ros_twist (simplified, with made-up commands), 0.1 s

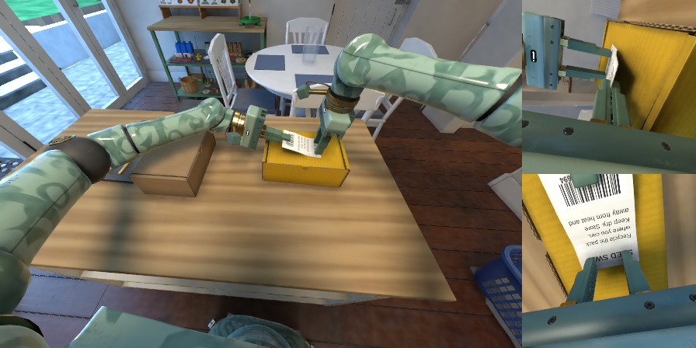R 607 -76 92, 3 10 -99, 100 5 3, 34. L 603 18 103, 4 -97 -25, 0 25 -97, 0. Base. Camera 208 14 420, 62 12 -77, 19 -98 0

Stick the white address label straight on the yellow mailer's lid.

right_twist: {linear: {x: 0.000, y: 0.000, z: 0.000}, angular: {x: 0.00, y: 0.00, z: 0.00}}
right_gripper: {position: 0.035}
left_twist: {linear: {x: 0.003, y: 0.002, z: 0.012}, angular: {x: 0.00, y: 0.00, z: 0.00}}
left_gripper: {position: 0.015}
cmd_vel: {linear: {x: 0.000, y: 0.000}, angular: {z: 0.00}}
